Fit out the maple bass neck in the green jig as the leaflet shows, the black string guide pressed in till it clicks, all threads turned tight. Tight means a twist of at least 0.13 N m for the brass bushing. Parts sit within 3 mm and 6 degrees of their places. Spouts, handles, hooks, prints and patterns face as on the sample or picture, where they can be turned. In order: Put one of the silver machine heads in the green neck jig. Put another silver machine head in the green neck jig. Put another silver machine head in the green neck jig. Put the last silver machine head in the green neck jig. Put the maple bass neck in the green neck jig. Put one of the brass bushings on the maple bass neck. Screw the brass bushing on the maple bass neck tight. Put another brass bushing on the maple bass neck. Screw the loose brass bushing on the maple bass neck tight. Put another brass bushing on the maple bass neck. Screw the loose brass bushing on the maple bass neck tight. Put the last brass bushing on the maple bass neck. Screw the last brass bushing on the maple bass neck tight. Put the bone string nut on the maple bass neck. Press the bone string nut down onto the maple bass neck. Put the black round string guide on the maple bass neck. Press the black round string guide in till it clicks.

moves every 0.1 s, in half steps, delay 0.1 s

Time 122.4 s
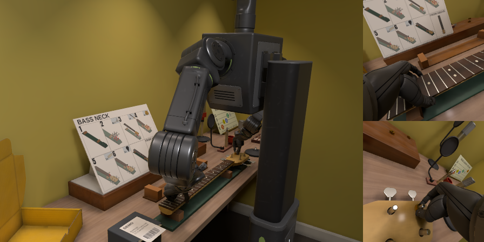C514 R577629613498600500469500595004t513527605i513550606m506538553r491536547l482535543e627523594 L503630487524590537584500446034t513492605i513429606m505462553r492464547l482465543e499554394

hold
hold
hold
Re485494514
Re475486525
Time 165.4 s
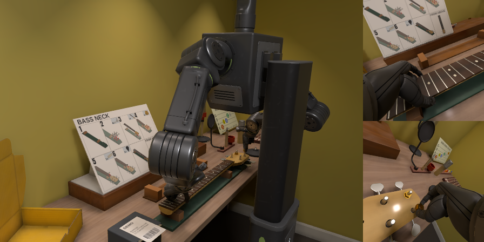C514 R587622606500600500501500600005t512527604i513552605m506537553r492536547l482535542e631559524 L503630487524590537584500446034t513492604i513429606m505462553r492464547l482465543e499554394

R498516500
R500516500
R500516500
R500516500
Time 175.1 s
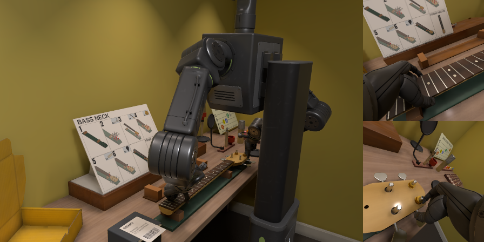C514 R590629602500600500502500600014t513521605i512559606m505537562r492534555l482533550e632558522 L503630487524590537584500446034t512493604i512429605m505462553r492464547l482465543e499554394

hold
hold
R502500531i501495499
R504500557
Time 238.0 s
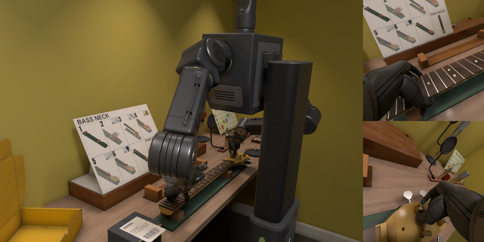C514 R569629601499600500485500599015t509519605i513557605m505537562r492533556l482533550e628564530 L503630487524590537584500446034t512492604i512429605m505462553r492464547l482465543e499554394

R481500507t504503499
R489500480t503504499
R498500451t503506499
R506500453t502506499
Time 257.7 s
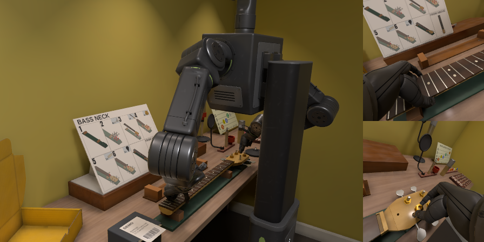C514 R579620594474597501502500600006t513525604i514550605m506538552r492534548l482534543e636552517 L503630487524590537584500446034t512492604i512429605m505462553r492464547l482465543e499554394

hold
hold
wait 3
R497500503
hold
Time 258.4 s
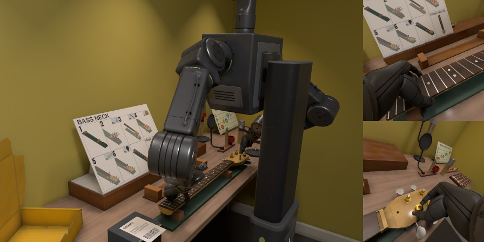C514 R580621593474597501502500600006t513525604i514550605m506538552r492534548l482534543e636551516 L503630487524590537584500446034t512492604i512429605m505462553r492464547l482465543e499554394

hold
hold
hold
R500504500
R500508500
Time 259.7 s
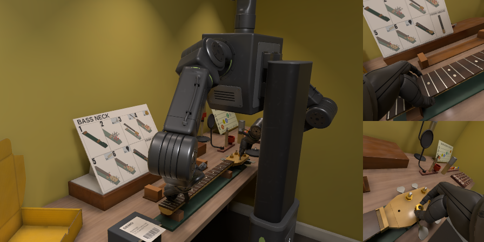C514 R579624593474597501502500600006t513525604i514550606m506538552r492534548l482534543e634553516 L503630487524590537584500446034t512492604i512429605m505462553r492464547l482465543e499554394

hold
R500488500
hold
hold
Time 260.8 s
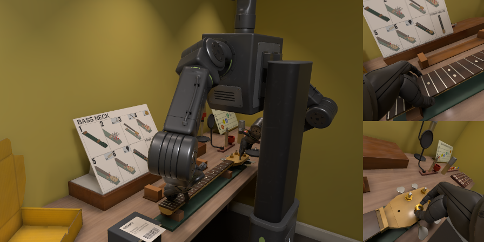C514 R579624594474597501502500600006t513525604i514550606m506538552r492534548l482534543e634553516 L503630487524590537584500446034t512492604i512429605m505462553r492464547l482465543e499554394

Rt502512497r500501499l500501499
R500504500
hold
R498504500
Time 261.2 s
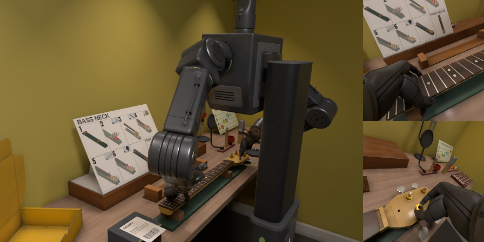C514 R579624593474597501502500600006t513525604i514550606m506538552r492535547l482535543e634553516 L503630487524590537584500446034t512492604i512429605m505462553r492464547l482465543e499554394

Rr499501500
R498504500
R500504500
R500504500
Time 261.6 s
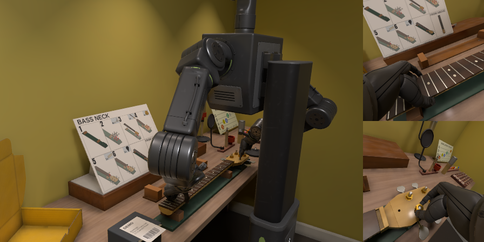C514 R579625594474597501502500600006t513525604i514550606m506538552r491535547l482535542e634554516 L503630487524590537584500446034t512492604i512429605m505462553r492464547l482465543e499554394

R500504500
hold
R500504500
hold
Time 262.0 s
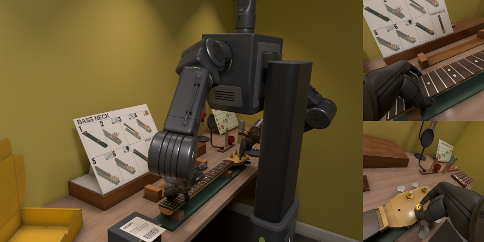C514 R579625594474597501502500600006t514526604i514550606m506538552r491536547l482535542e634554516 L503630487524590537584500446034t512492604i512429605m505462553r492464547l482465543e499554394

R498504500
hold
R498504500
hold
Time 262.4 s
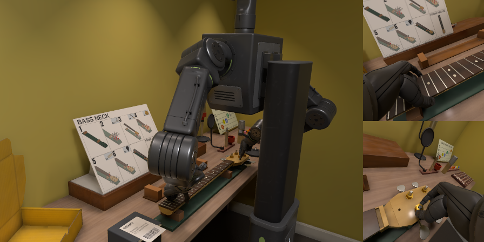C514 R579626594474597501502500600006t514526604i514550606m506538552r491536547l482535542e633554516 L503630487524590537584500446034t512492604i512429605m505462553r492464547l482465543e499554394

R500504500
hold
R500504500
hold
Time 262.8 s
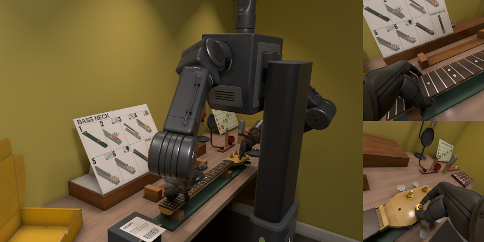C514 R579627594474597501502500600006t514526604i514550606m506538552r491536547l482535542e633554516 L503630487524590537584500446034t512492604i512429605m505462553r492464547l482465543e499554394

R498504500
R498504500
hold
R500504500
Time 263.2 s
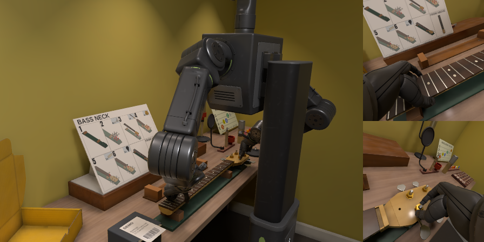C514 R579627594474597501502500600006t513526604i514550606m506538552r491536547l482535542e633555516 L503630487524590537584500446034t512492604i512429605m505462553r492464547l482465543e499554394

R500504500
R500504500
hold
R498504500
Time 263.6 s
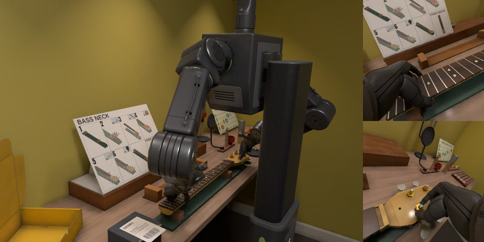C514 R579628594474597501502500600006t514526604i514550606m506538552r491536547l482535542e633555516 L503630487524590537584500446034t512492604i512429605m505462553r492464547l482465543e499554394

hold
R500504500
hold
R500504500
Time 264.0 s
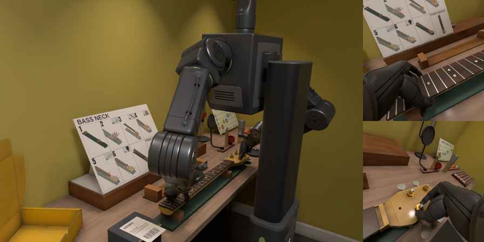C514 R579628594474597501502500600006t513526604i514550606m506538552r491536547l482535542e632555516 L503630487524590537584500446034t512492604i512429605m505462553r492464547l482465543e499554394

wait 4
R498500500
R498498500
hold
R502496501
R502498500
hold
R500502498
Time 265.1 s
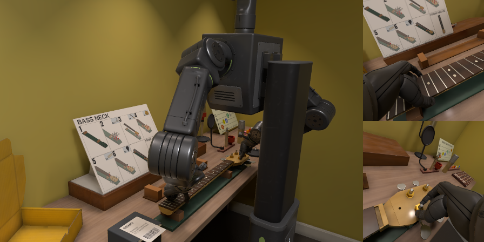C514 R580628594474597501502500600006t514525604i514550606m506538552r491536547l482535542e633555516 L503630487524590537584500446034t512492604i512429605m505462553r492464547l482465543e499554394

hold
R500504500
R500504500
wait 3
R498500499
R497500497
R498498499
R496496501
R499498502
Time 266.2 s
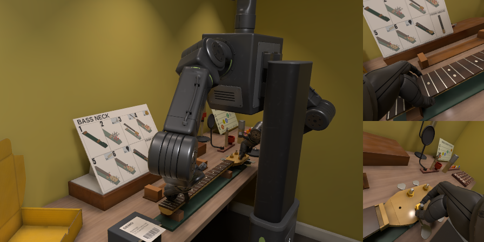C514 R580628593474597501502500600006t513526604i514551606m506538552r491536547l482535542e632555516 L503630487524590537584500446034t512492604i512429605m505462553r492464547l482465543e499554394

R499502502
hold
R498504500
R498504500
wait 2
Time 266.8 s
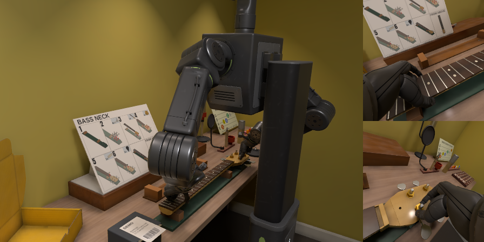C514 R579628594474597501502500600006t513526604i514550606m506538552r491536547l482535542e632555516 L503630487524590537584500446034t512492604i512429605m505462553r492464547l482465543e499554394

R496502501
R499498502
R499500502
R500502502
hold
R500504502
R499504502
R499502502
R499500504
hold
R500502502
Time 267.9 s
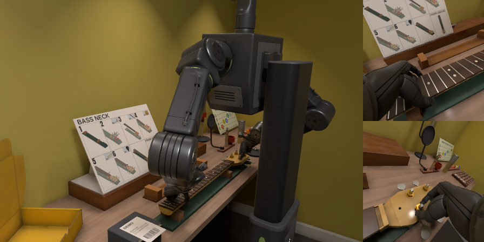C514 R579628594474597501502500600006t513525604i514550606m506538552r491536547l482535542e632555516 L503630487524590537584500446034t512492604i512429605m505462553r492464547l482465543e499554394

Ri501489496
R500504500
R500506500
R500504502 Lt500486499i502515499
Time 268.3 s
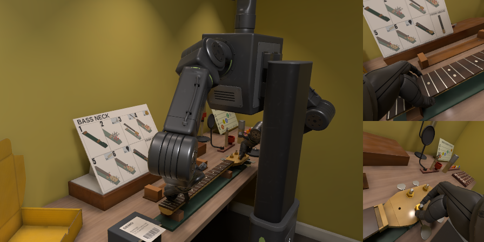C514 R579628594474597501502500600006t514525604i513550605m506538552r491536547l482535542e632555516 L503630487524590537584500446034t512492604i512429605m505462553r492464547l482465543e499554394

R502502501
R500500502
hold
R500502502
R500504502
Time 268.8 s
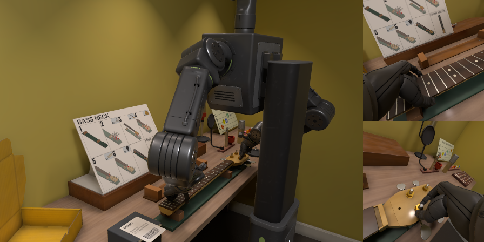C514 R580628594474597501502500600006t514525605i513549605m506538552r491536547l482535542e633555516 L503630487524590537584500446034t512493604i513430605m505462553r492464547l482465543e499554394

R500504500
R500504502
R502500500
R504500499
hold
R501498498t500513496
R501498496
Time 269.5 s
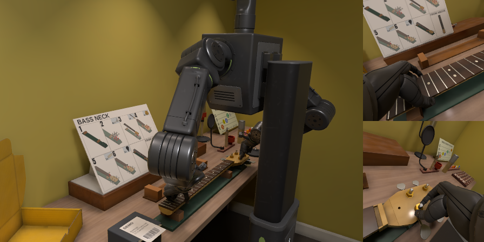C514 R580628594474597501502500600006t514525605i513550605m506538552r491536547l482535542e633555516 L503630487524590537584500446034t512493604i513430605m505462553r492464547l482465543e499554394

hold
R500496498
Lt501485499i501514499
R499498502t499511496
R500500502
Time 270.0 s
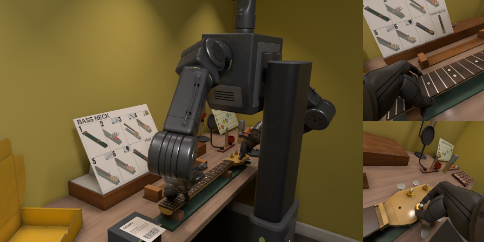C514 R580628593474597501502500600006t514526604i513551606m506538552r491536547l482535542e633555516 L503630487524590537584500446034t512492604i512429605m505462553r492464547l482465543e499554394

R500502502
R500504500
R500506500
hold
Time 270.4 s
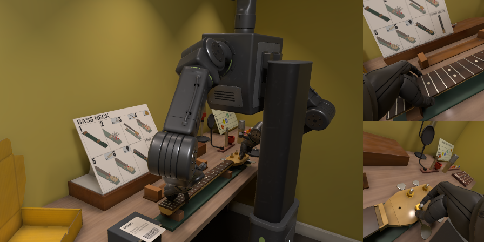C514 R580628593474597501502500600006t513526604i513550606m506538552r491536547l482535542e632555516 L503630487524590537584500446034t512492604i512429605m505462553r492464547l482465543e499554394

R500506500
hold
R502504500
hold
hold
R500502500
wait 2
R500504500
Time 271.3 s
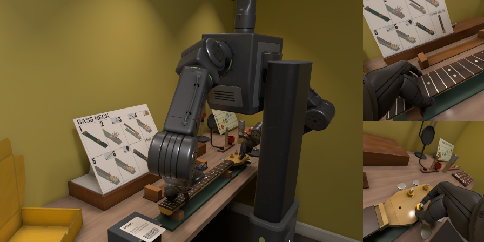C514 R580629593474597501502500600006t513526604i513550606m506538552r491536547l482535542e632555516 L503630487524590537584500446034t512492605i512429605m505462553r492464547l482465543e499554394

R501504498
R500502498
R497500497
Lt502486499
R500500500
R502502500
R502504500
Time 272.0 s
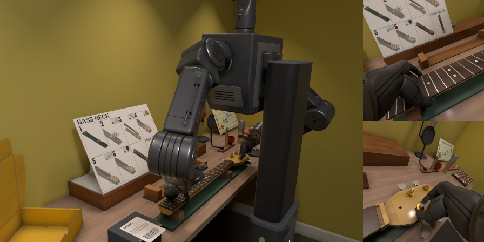C514 R580628593474597501502500600005t512526604i513551606m506538552r491536547l482535542e632555515 L503630487524590537584500446034t512492605i512429605m505462553r492464547l482465543e499554394

hold
R500506500
R498504500
R498502499
hold
hold
R500502500
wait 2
R496500501
R496498501
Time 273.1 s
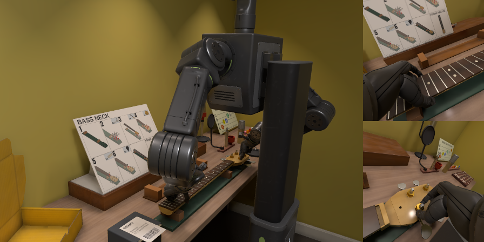C514 R580628593474597501502500600005t512526604i513551606m506538552r491536547l482535542e632555515 L503630487524590537584500446034t512492605i512429605m505462553r492464547l482465543e499554394

R498500500
R498502500
hold
R498504500
hold
R497502503
R497500503
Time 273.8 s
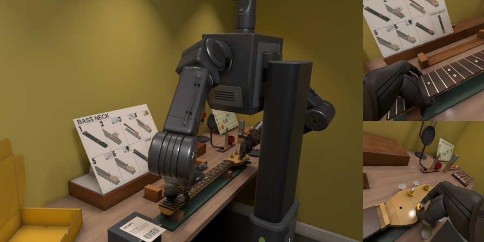C514 R579628593474597501502500600005t512526604i513551606m506538552r491536547l482535542e632556515 L503630487524590537584500446034t512492605i512429605m505462553r492464547l482465543e499554394

Rt502510497i502487496
R499500502
R500502502
R500504502
hold
R499502502
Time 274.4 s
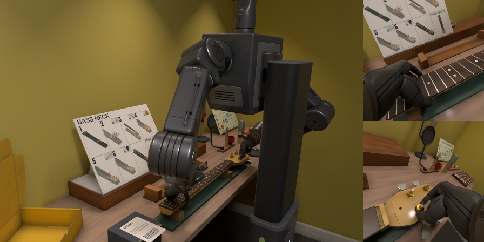C514 R579628594474597501502500600006t512526604i513550606m506538552r491536547l482535542e632556516 L503630487524590537584500446034t512492605i512429605m505462553r492464547l482465543e499554394

R497500505
hold
R498498507
R500498502
R502500501
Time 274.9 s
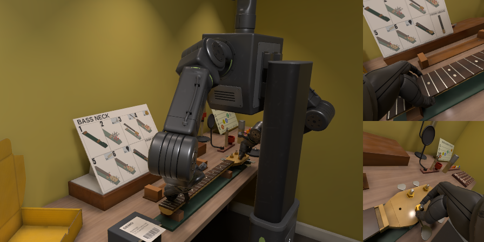C514 R579628594474597501502500600006t512525604i513549605m506538552r491536547l482535542e632556516 L503630487524590537584500446034t512492605i512429605m505462553r492464547l482465543e499554394

R502502500
hold
R500504500t503513497i502490497
hold
R500504502
R499502504
R500500506
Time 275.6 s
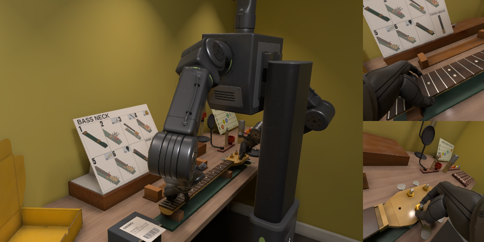C514 R579628594474597501502500600006t513525604i514550606m506538552r491536547l482535542e632556516 L503630487524590537584500446034t512492605i512429605m505462553r492464547l482465543e499554394

hold
R500500502
hold
R500502500
R500504500
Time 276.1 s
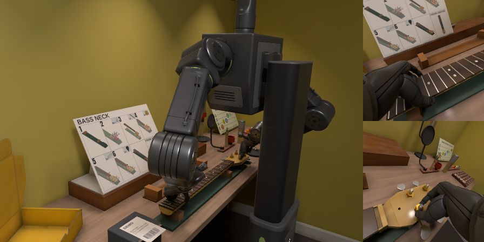C514 R580628594474597501502500600006t513525604i514549606m506538552r491536547l482535542e632556516 L503630487524590537584500446034t512492605i512429605m505462553r492464547l482465543e499554394

R500506500
R500504502
R501502504
R503500503
hold
R502498501
R502498501
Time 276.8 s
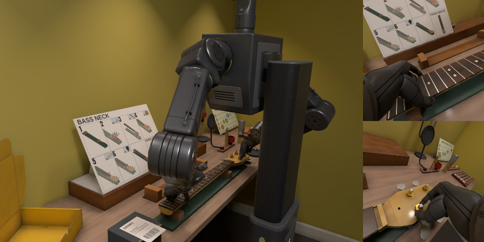C514 R580628594474597501502500600006t514525604i514549606m506538552r491536547l482535542e632555516 L503630487524590537584500446034t513492605i513429605m505462553r492464547l482465543e499554394

hold
R500500502
R500502500
R500504500
hold
R500504500
R502504501
R504502499
R503500497
hold
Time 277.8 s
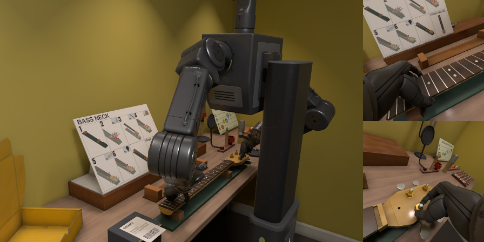C514 R580628594474597501502500600006t514525604i514549606m506538552r491536547l482535542e632555516 L503630487524590537584500446034t513492605i513429605m505462553r492464547l482465543e499554394

R501498498
R501496498
R500498498
R500500500t499511496i501488495
R500502500
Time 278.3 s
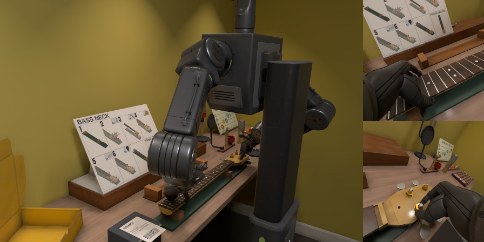C514 R580628593474597501502500600006t515526604i514551606m506538552r491536547l482535542e632555515 L503630487524590537584500446034t512492605i513429605m505462553r492464547l482465543e499554394

R500504500
R500504500
R500504500
hold
R501504498
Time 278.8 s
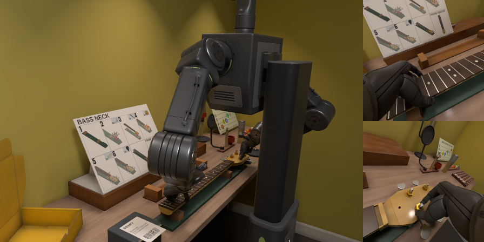C514 R580628594474597501502500600006t514526604i513550605m506538552r491536547l482535542e632555515 L503630487524590537584500446034t513492605i513429605m505462553r492464547l482465543e499554394

R503502495
R500500498
R498500500
hold
R498502500
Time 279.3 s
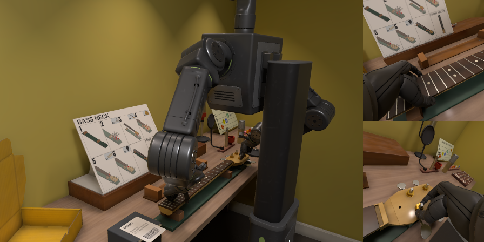C514 R580629593474597501502500600005t514526604i513551605m506538552r491536547l482535542e632555515 L503630487524590537584500446034t512492605i513429605m505462553r492464547l482465543e499554394

hold
R500504500
R500502498
R498500499
hold
R498502500
hold
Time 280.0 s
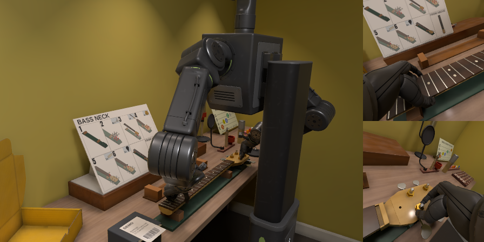C514 R580629593474597501502500600005t513526604i513551605m506538552r491536547l482535542e632556515 L503630487524590537584500446034t512492605i512429605m505462553r492464547l482465543e499554394

R498504500
hold
R497500497
R498500499
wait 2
R500500500
hold
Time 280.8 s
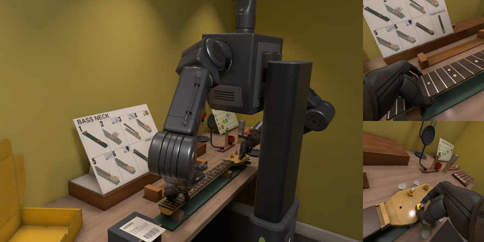C514 R579629593474597501503500600005t513526604i513551605m506538552r491536547l482535542e632556515 L503630487524590537584500446034t512492605i512429605m505462553r492464547l482465543e499554394

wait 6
Rt500507498i501491497
Rt500502499i500497499
Rt500499500i500501500
Rt500499500i500501500
Rt500498500i500502500
Rt500497500i500502500
Rt500497500i500503500
Rt500499500i500503500m500500501r500500501l500500501
Ri500503500m500499505r500500503l500499503
Rt500499501m500498506r500499503l501497503
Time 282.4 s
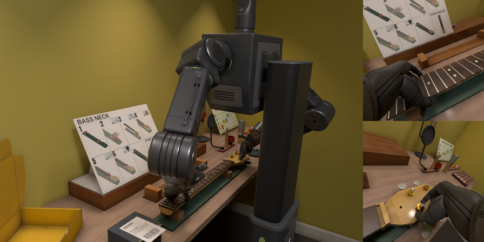C514 R579629593474597501502500600012t512522604i513556606m506538553r491536548l481535543e632556515 L503630487524590537584500446034t512492605i512429605m505462553r492464547l482465543e499554394

R500500500500500498500m500499506r500498505l500499503
R498500500499500490500m500500505r500499504l501498503
R494500501499500482500
R492500500501498471500r500500502l501499502
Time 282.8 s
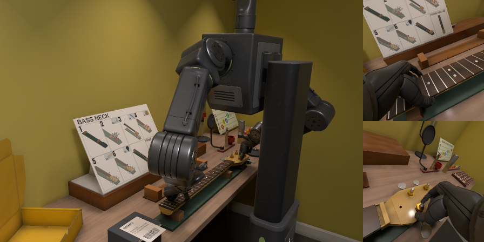C514 R580629593475597501502500600013t512521604i513558606m506536560r491534552l482533547e632556515 L503630487524590537584500446034t512492605i512429605m505462553r492464547l482465543e499554394

R492498500499498465500m500500501r500500502e482522511
R492498500499498465500l500500501e491518523
R491496498498500469500e503510534
R481498490499500480500r500500501l500501501e507506533
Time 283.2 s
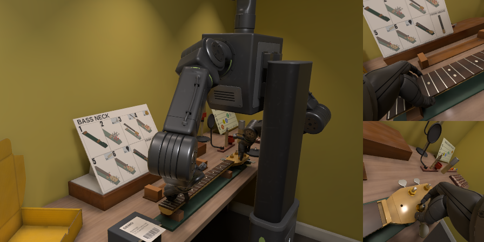C514 R579628593493600500501500600013t512521605i513558606m506536562r491534555l482532549e629559516 L503630487524590537584500446034t512492605i513429605m505462553r492464547l482465543e499554394

R475498482e507502527
R483500484e508498516
R499500490e510492508
R514500498e514488505
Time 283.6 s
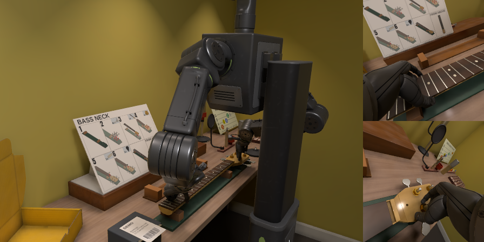C514 R576628591500600500502500600013t512521605i513558606m506536562r491534555l482533550e630560520 L503630487524590537584500446034t512492605i513429605m505462553r492464547l482465543e499554394

R519500503e515486502
R523500500e514486498
R524500496i499498499e513486495
R522500488i499497499e511486487
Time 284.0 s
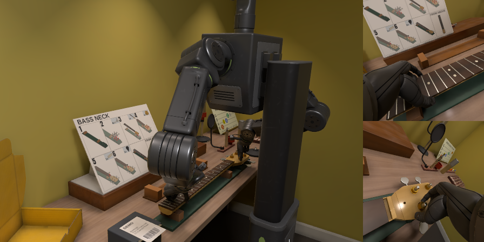C514 R578628591500600500501500600014t512521605i513560606m506537562r491534556l482533550e631558521 L503630487524590537584500446034t512492605i513429605m505462553r492464547l482465543e499554394

R518500491i499495499e508488492
R516500521i500494499e508496516
R511500549i501493499m499500501e507504542
R500500548i501494499e502510541
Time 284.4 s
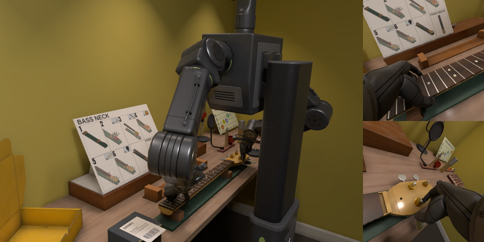C514 R582628591500600500502500600013t512521605i512558605m506536562r491534556l482533550e633556520 L503630487524590537584500446034t512492605i512429605m505462553r492464547l482465543e499554394

R490500527i501500500e496510524
R483500504i500502501e491512506
R478500495502500500500e489512499
R477500498t502502500e488514501
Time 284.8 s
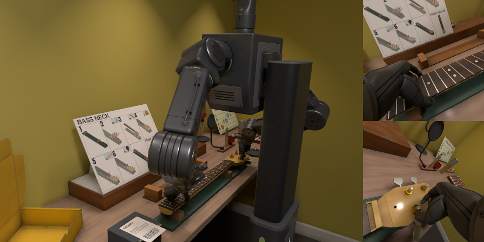C514 R580628596500600500502500600014t511520605i513557605m505536562r491534556l482533550e633558525 L503630487524590537584500446034t512492605i512429605m505462553r492464547l482465543e499554394

R478500504e487514505
R480500511t503502500
R484500508t503503499
R484500479t503504499
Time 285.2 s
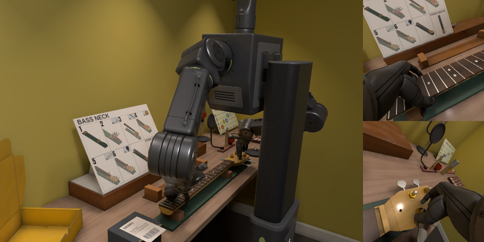C514 R577628596500600500502500600016t512518605i513558606m505536562r491534556l482533550e631560525 L503630487524590537584500446034t513492605i513429605m505462553r492464547l482465543e499554394

R490500453t502505499
R499500455t501504499
R510500475t499500500
R517500496
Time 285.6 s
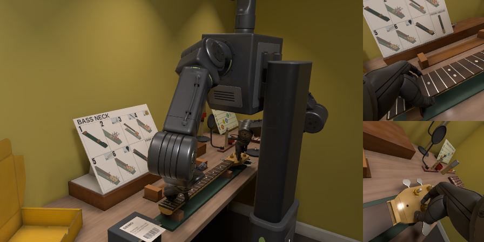C514 R576628591500600500502500600012t514522604i513558606m505536562r491534556l482533550e630560521 L503630487524590537584500446034t512492605i512429605m505462553r492464547l482465543e499554394

R522500505i500499499
R523500502
R524500498t499499500i499497499
R522500488
